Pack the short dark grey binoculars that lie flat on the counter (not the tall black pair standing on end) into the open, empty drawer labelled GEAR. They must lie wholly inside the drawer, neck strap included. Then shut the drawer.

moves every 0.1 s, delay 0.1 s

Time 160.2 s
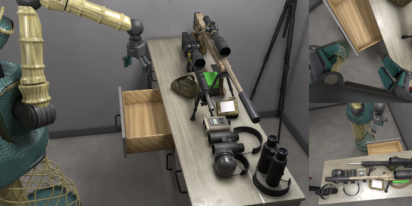C536 R473706602500600500579500439112e361607586

hold
R504501496501501499500
R510504490502503497492
R520508480504507495500
R529511471506510493494
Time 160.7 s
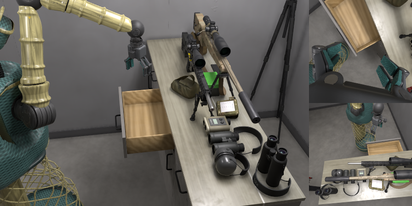C536 R477708597504600503576499435104e364606584

R535513465507512491500e523496485
R538514462507512490495e524496483
R538515462507512490500e527496479
R538514462508513490495e528497479
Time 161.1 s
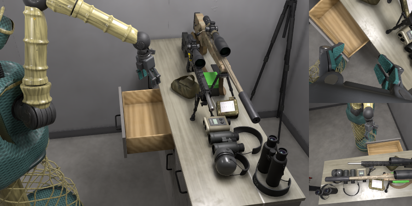C536 R493715582518598512563498423093e375604576

R539514461508513489500e527502492
R539515461507513489495e528503493
R538514463507513489500e530500478
R538514461507513489494e532498463
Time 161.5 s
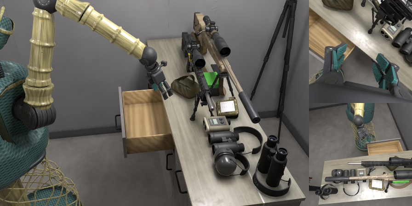C536 R510721565535592518547499412082e389604569

R538514460507513490500
R539513461508514490495
R538513462508513489500
R537513462507513489492e530506432
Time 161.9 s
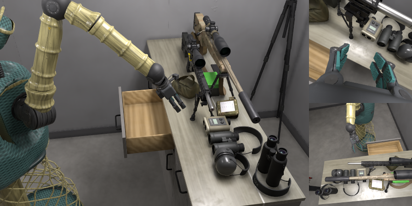C536 R527727548552583519529504404071e403604545

R535513466506512491500e528510445
R531513474505509492500e526512462
R528512480505508493500e523512472
R526513483504507494500e524513474
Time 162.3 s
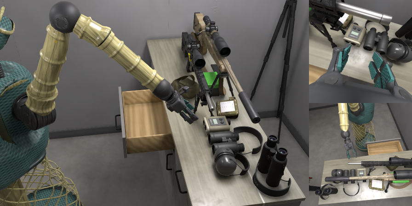C536 R541734536563575518516510402062e415609528

R526515486503506495500e526516473
R527518489502505496500e527517484
R528520493502504497500e530517511
R527520498e533517543
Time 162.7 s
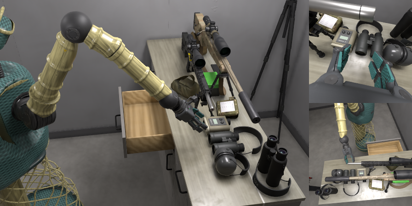C536 R552742530568571516509513401062e427616524

R524518502501501498500e531518558
R517513505e524517551
R509508503e515513536
hold
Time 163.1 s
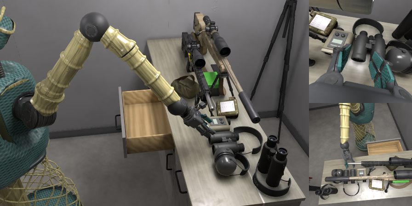C536 R560749531569570516508514401062e437623543

hold
hold
R500499501
hold
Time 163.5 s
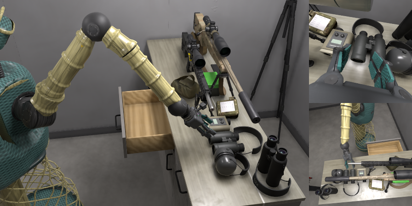C536 R560749531570570516508514401062e438624544

R502502500
R508508501500499500500
R513514503500498500500
R516518504500498500500
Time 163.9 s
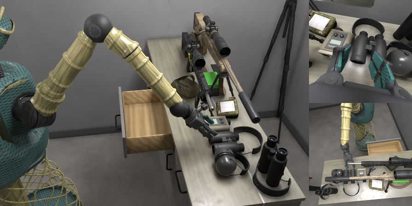C536 R564752532569570517510514401062e442627544

R515517503
R512512503
R508507503
R503503502
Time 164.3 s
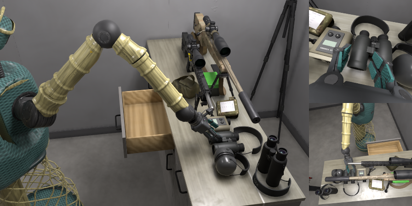C536 R570758533569570517510514402062e448632544

hold
R499499500
hold
R499499500500500500483
hold
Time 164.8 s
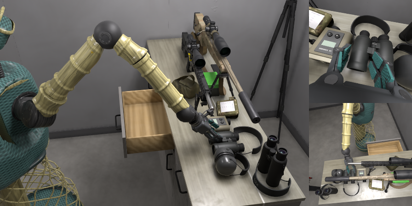C536 R570759533569570518511514402061e448633545

hold
hold
R497499501
R492499500
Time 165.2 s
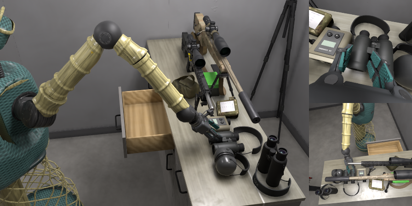C536 R570759533569570518511514402054e448632545

R483498500
R473498499
R469498499
R472498499
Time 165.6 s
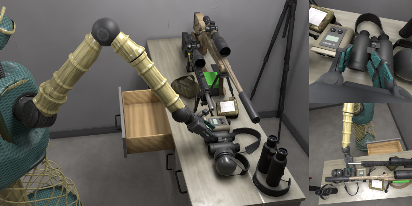C536 R561758532570570518511514402054e444629550

R478499500e492494503
R487498500e495495498
R495498499500500500511e498497497
R499499499e499499499
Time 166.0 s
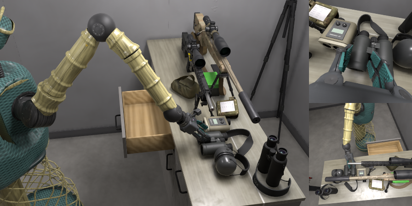C536 R555758532569570518511514402057e442627551

hold
hold
R499500501499499502500
R498503501498499506500
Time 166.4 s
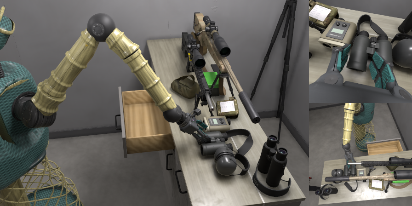C536 R555758532568571517511514402065e441627550

R498504501497499509500e498496477
R498503501496499510500e500499493
R499504501495499512500e505507528
R498508503495499514500e510518556
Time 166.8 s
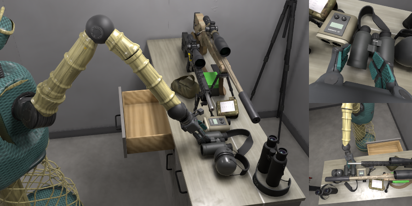C536 R555760532557581514511510401065e442627549

R498512503494499516500e514528569
R499514503493499517500
R500514502493499517500
R500514502494499517500
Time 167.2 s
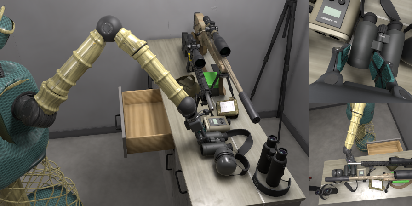C536 R554766533535594507511503401065e449642576

R500510501495500513500
R500506500497500507500
hold
hold
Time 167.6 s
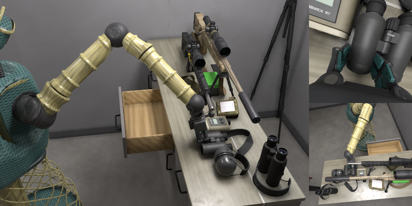C536 R555769534523597502511500401065e452650584

R499499500
R499499500500500500483
hold
hold
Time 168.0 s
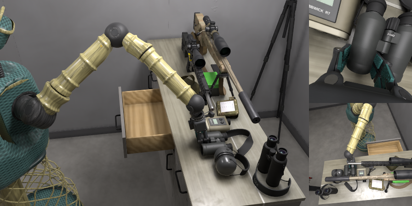C536 R555769534523597502511500401060e452650584

hold
hold
R498493500500500499500
R496484501499500497500
R494474501498500495500e483485507
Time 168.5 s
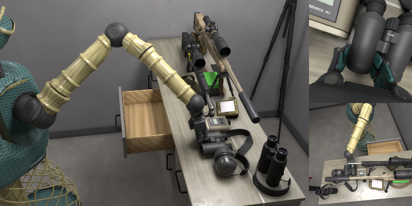C536 R554767534523597503511500401060e451648584

R489465501497500493500e478482510
R482461501497500494500e474479509
R476459501498500495500e473477507
R473462501
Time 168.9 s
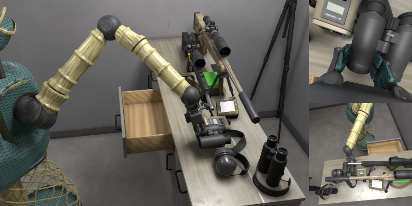C536 R548753533529596501511497401060e439639587

R473466500
R479474499
R487483498
R495492498
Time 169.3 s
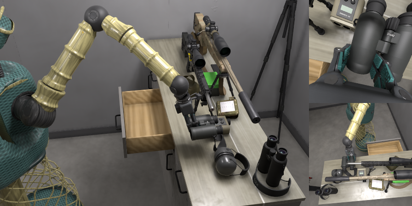C536 R539742533530595501511497401060e430631589

R498495500
hold
hold
R498496500
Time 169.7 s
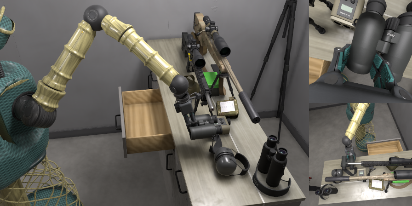C536 R539742533530596501511497401060e430631588

hold
R498496501498500498500
R497495501
hold
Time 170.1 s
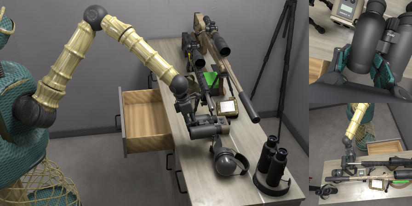C536 R538742534530595500511496401060e429631589

hold
hold
hold
hold
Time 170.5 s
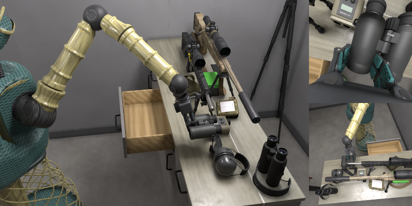C536 R538742533530595500511496401060e429631589

hold
hold
Re498491485
Re496482471
Re494476459
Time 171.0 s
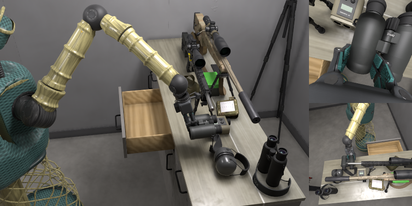C536 R538742533530595500511496401060e429631588

Re492470447
Re491469446
Re491468445
Re491468444
Re490467443
Re485447384
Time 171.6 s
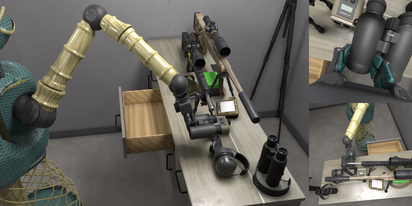C536 R538742533530596499511496401060e428627582

Re488459394
R500493501e492478426
Re496491461
Re498496474
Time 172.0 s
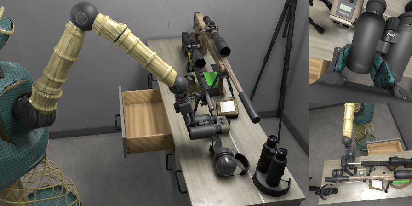C536 R539742533530595500511496401060e425615550

Re499497476
R495494500500500498500e500498475
Re500499474
R500498500e500500475
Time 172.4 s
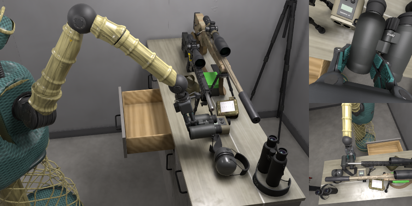C536 R538741534530595500511497401060e425614538

Re500501476
Re500501476
R495494501e499500479
R487493503499502499500e494497485
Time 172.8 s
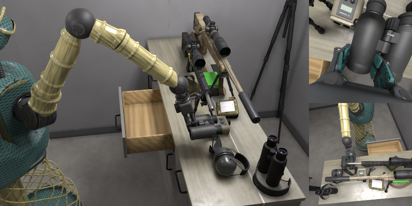C536 R539742533530595500511497401060e424614528

R478493504500505499500e488493503
R465491508500508500500e478488517
R454490512501511501500e471485525
R449490518501514501500
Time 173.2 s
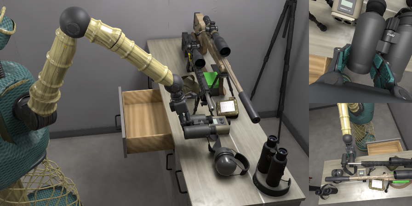C536 R528741535528596499501498400060e414609533

R450492525500516501500
R457497532500517501500
R467501537500518500500
R477505539499518500500
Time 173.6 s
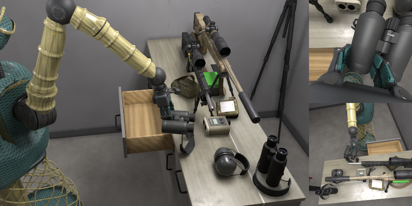C536 R508739547526597494476501403060e402605553

R484508540499518501500
R485507544500517500500
R483504546499517499500
R482503546499518499500
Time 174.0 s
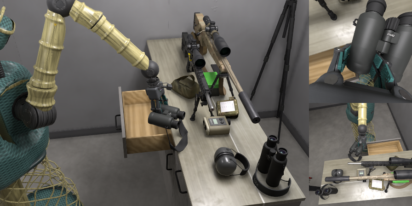C536 R502743565522597489451501413060e396609579

R484505546499518499500
R485507545499517500500
R485506544499517500500
R484506545499517500500e482524544
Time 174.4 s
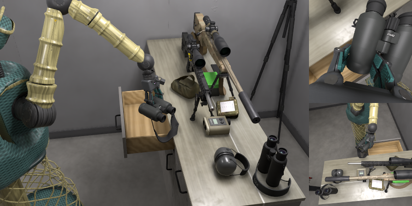C536 R495746584518597483429501430060e387618602

R483509546498517500500e489519531
R485518544498516500500e499514520
R488527541499514500500e508514516
R491536535500510500500e516517515
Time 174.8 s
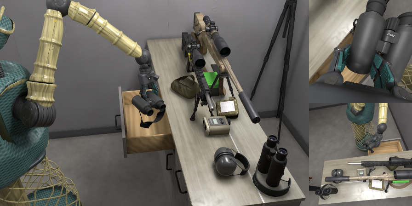C536 R488753604513597478413501450060e386625613

R493542529499505500500e518523521
R495546523499502500500e519527524
R497548519e520530525
R499547518e520532524
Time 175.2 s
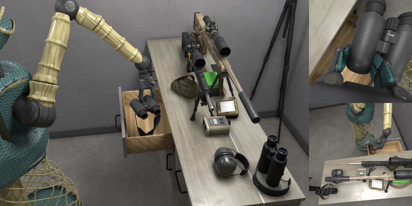C536 R486773616512597478410502457060e394635621

R501545520e519534524
R502541524e516536525
R503539526e514536524
R504537527e513536523
